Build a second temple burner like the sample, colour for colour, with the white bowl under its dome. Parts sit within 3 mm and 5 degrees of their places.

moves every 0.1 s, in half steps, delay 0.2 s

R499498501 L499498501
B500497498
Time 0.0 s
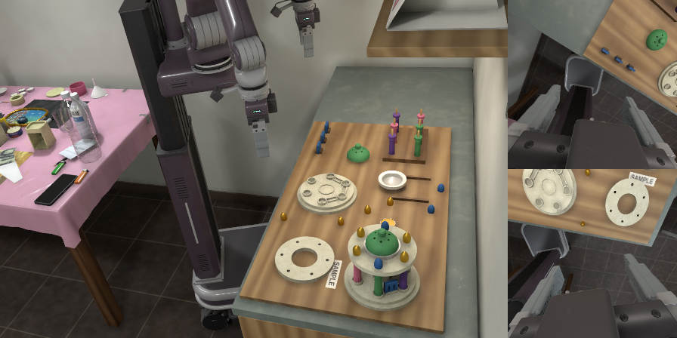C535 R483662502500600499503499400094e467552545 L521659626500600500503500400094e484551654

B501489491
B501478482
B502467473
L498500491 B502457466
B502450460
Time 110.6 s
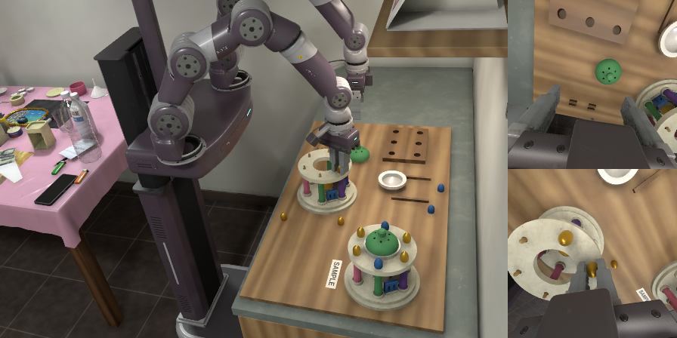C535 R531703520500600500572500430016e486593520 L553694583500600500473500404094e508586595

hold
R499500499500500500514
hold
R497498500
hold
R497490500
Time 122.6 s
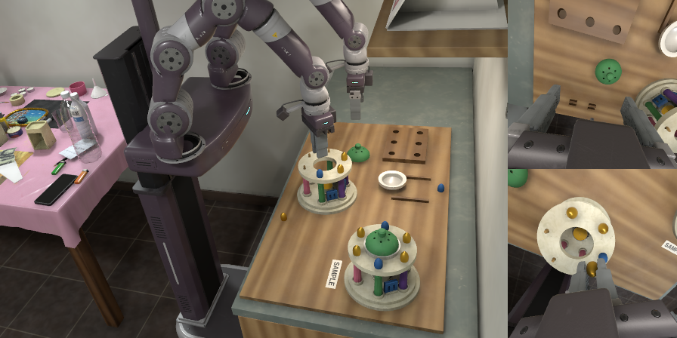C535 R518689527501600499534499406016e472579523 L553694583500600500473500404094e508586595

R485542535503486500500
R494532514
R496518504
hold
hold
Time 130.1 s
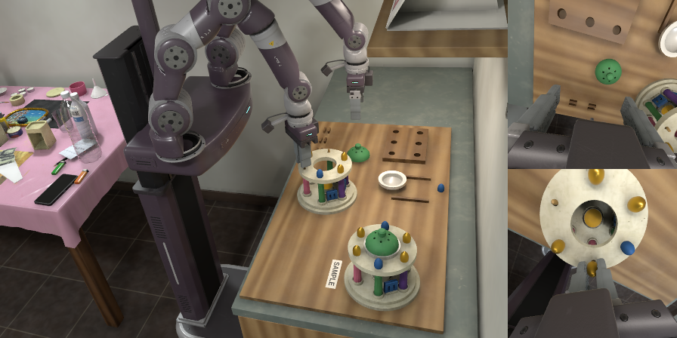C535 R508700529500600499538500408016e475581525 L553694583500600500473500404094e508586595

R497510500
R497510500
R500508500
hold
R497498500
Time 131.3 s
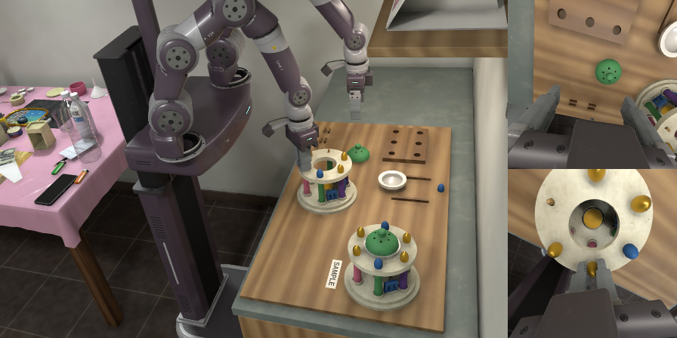C535 R508702529500600499538500408016e477583525 L553694583500600500473500404094e508586595

hold
R499500501
R499494501 L502500493
R497480500 L511504482499504499500
R497468497 L526510463499508496500
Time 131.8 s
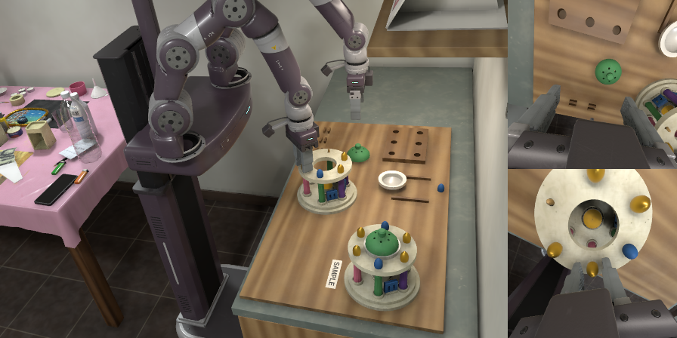C535 R508702529500600499538500408030e477583525 L553694583500600500473500404094e508586595

R495462491500502500500 L544518439498512491500
R489464475500512500500 L561528418495516486500
R479472447501528501500 L572534403494518481500
R470480419500544500540 L578534395491516478460
R464488400500560500540 L579534394490514477460
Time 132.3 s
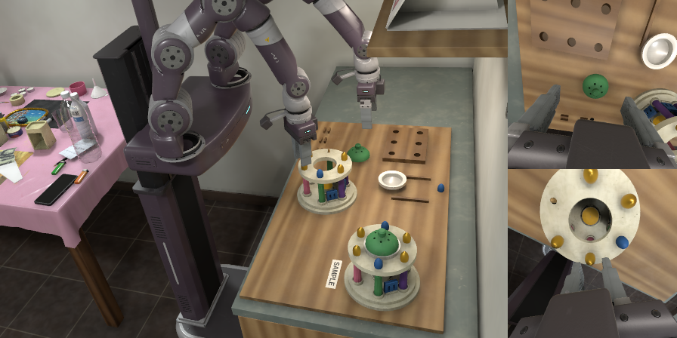C535 R507695527500600499535499406030e471578523 L562699571505600498466500406094e513593589

R460492393500568500540 L578534395487514477460
R459494394500568500524 L578534395487514477480
R462496405499560501500 L576534396487512477500
R469498420499550501500 L576538399488510478500
R476498441497536503500 L568538409490508482500
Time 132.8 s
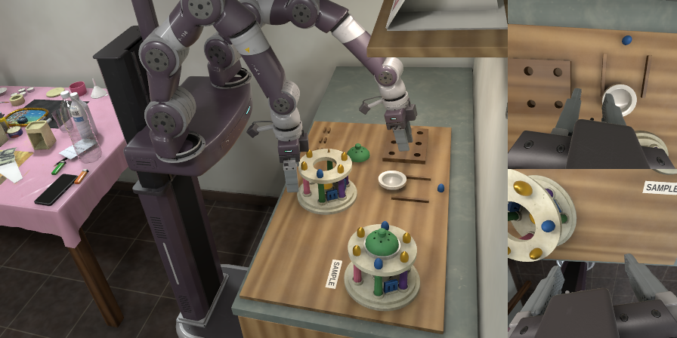C535 R498692502501600501484501401094e464574510 L583708544522597489453500412034e522611576

R483498464497522503500 L556534425491508487500
R490500480497512500500 L541528447493506490500
L524522467495504491500
L511512485
L504504496
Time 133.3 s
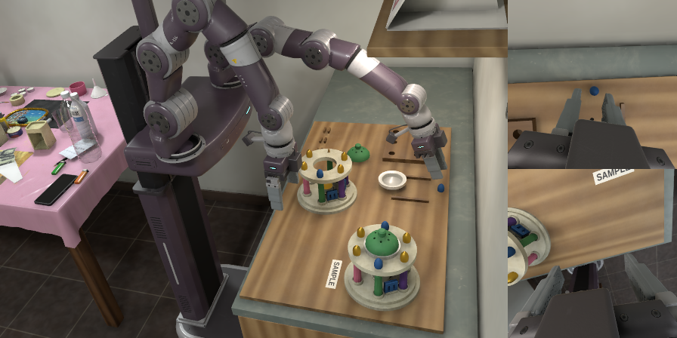C535 R493692487500600501456501410094e461574503 L599718522532593480447500415034e527637567

hold
hold
R499498501 L499498501
L499504501
L497518503
L497530503
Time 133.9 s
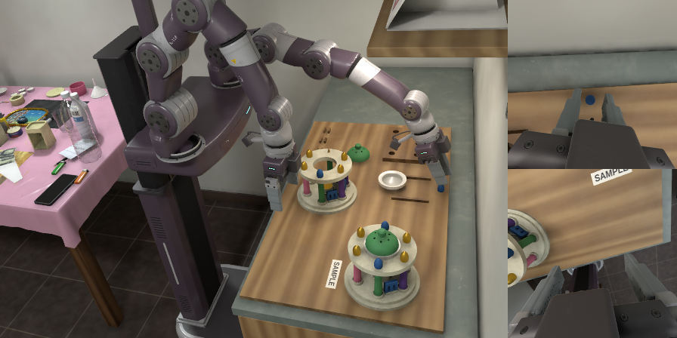C535 R493692487500600500456500410094e461574503 L601720520534591479446500416034e527642567

L497534503
L497530503
L499520501
L499508501500500500477
L497502503
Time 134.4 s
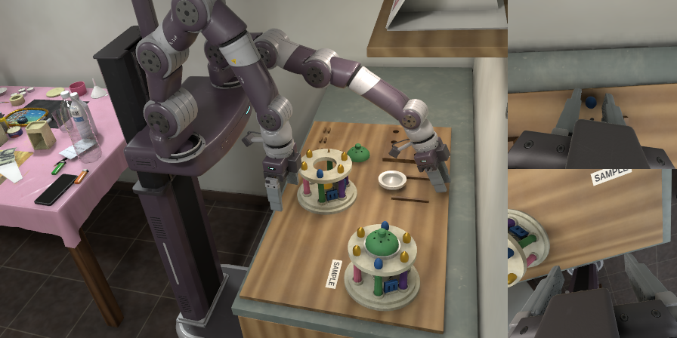C535 R493692487500600500456500410094e461574503 L601727520534591479446500416034e527649567

hold
hold
L494494503
L488482505500500500493
L473462508499500499504
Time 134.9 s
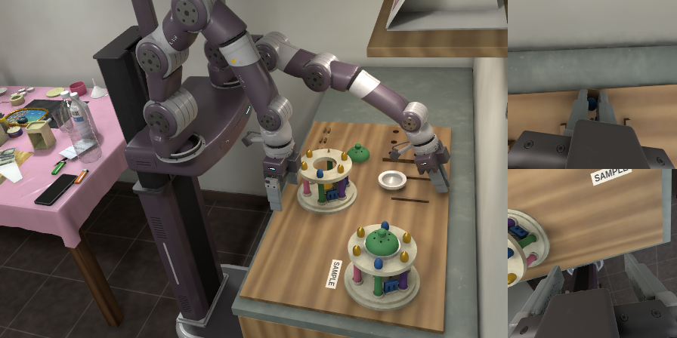C535 R493692487500600500456500410094e461574503 L601729520534591479446501416017e527651567

L444446518500502500500
L416434530500504500500
L399430534501506501500
Re500502500 L390430537503506503500e452370516
L390432537501506504500
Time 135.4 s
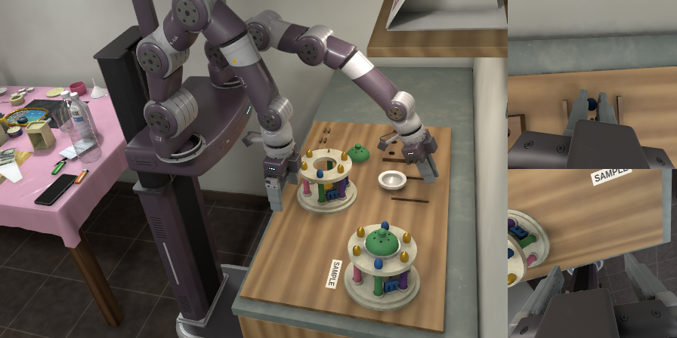C535 R493692487500600500456500410094e461574503 L591719523535591477445501416017e523627567

L390434537500508503500
L390438537501508501500
L388438537501508501500
L388440537503510503500
L386450535503512503500
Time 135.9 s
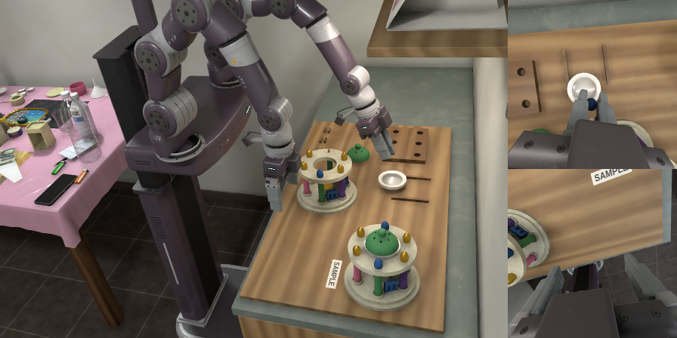C535 R493692487500600500456500410094e461575503 L562702533534591475440500420017e507597574

L386464535501512501500
L399484532500510503500
L421510523501508501500
Re499500501 L448528514501506501500e499500487
L473532506
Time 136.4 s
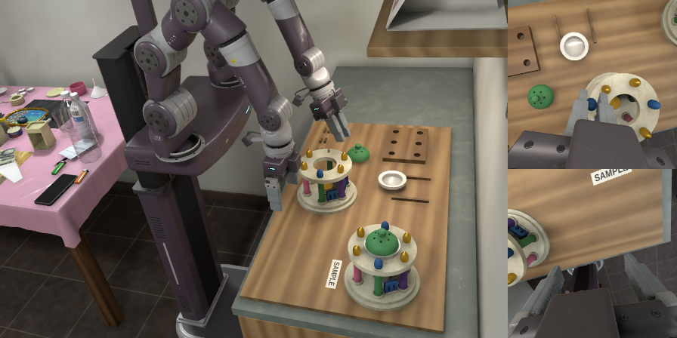C535 R493692487500600500456500410094e461575503 L534691543531591473433501426017e488581583

L490524501500502500500
hold
hold
hold
hold
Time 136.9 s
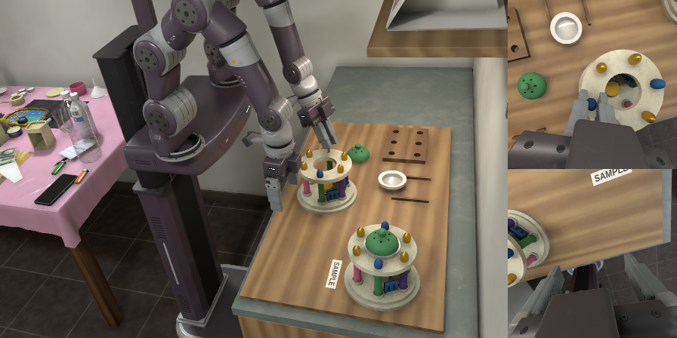C535 R493692487500600500456500410094e461575503 L527697544530591472431501428017e489582580

hold
L499500499
L497502497
L497506500
L499508501
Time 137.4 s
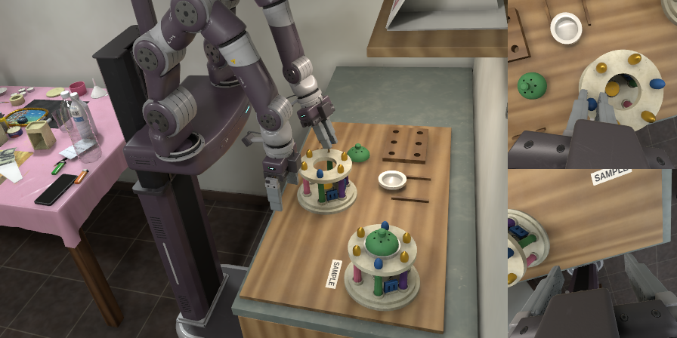C535 R493692487500600500456500410094e461575503 L527697544530591472431501428017e489582580

L497510503
L497510503
L497510503
L499508501
L499504501
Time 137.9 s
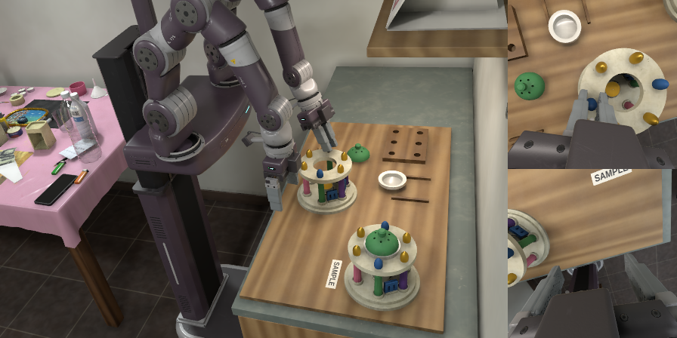C535 R493692487500600500456500410094e461575503 L527700544530591472431501428017e491584579

hold
hold
L499500501500500500513
hold
hold
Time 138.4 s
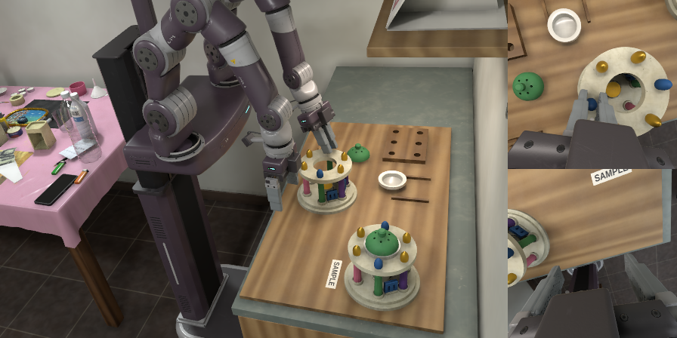C535 R493692487500600500456500410094e461575503 L527701544530591472431501428017e491585578

hold
L499490501
L499478501
L501464501
L509452498501498501500
L532454493505494506500
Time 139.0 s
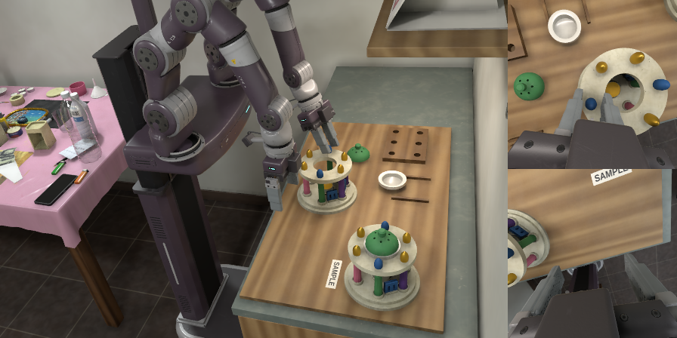C535 R493692487500600500456500410094e461575503 L527699544530591472431501428030e490584579

L566470486508490509500e523504498
Re503500500 L595494479512488513540e549532483
L609512474516488518540e571552468
L610528473516488521540e586568458
L603550477516488521524e592590455
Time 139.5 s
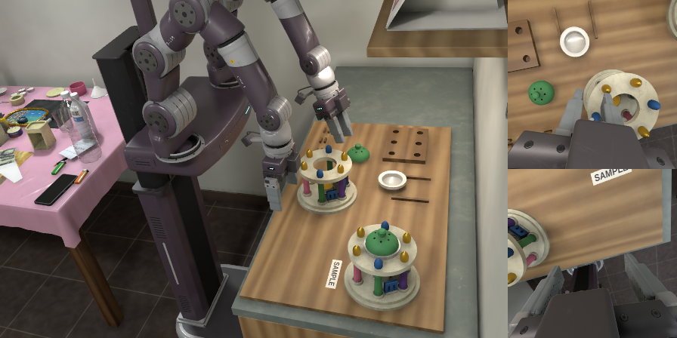C535 R493692487500600500456500410094e461575503 L537691541526594477434500425030e494583580

L587570483515490519500e587608456
L564590488513494518500e576618461
L541596492512496516500
L521586497509498510500
L508568500505500506500
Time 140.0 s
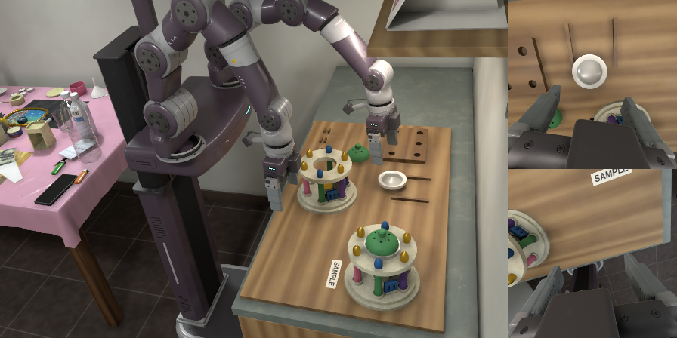C535 R493692487500600500456500410094e461575503 L563703535508599494442500418094e516607569

L501546501501500501500
L497526503
hold
L497502500500500500500
hold
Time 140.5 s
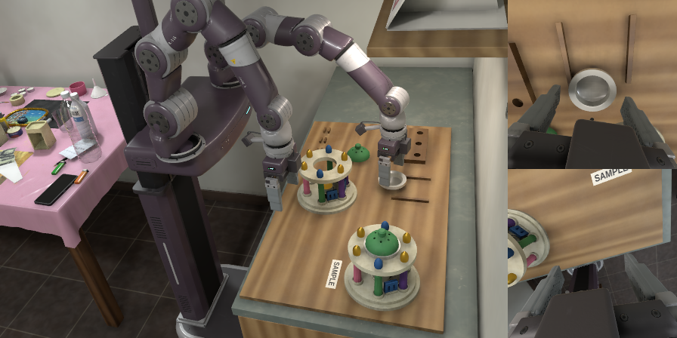C535 R493692487500600500456500410094e461575503 L568722534500600500443500418094e522624566

hold
L500510503
L501522501
L500522500
L499514501500500500479
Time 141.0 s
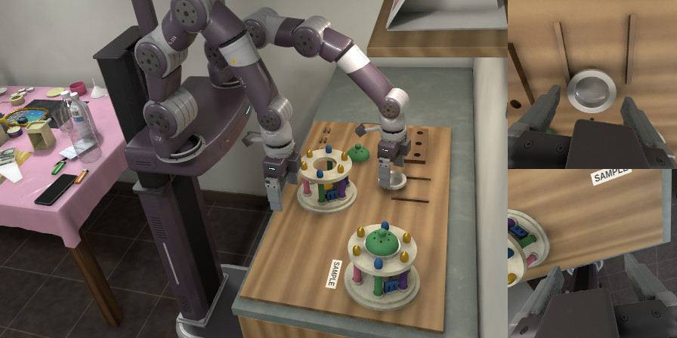C535 R493692487500600500456500410094e461575503 L568722534500600500443500418094e522625565

L499506501
hold
hold
hold
L497494500
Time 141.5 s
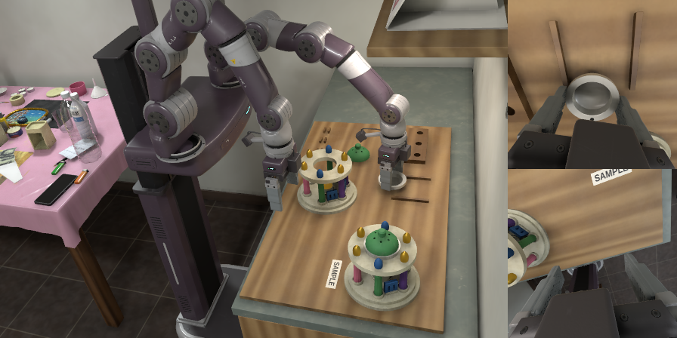C535 R493692487500600500456500410094e461575503 L568727534500600500443500418076e523628565

L497490500
L497484497
L496478496
L496470498
L496460501
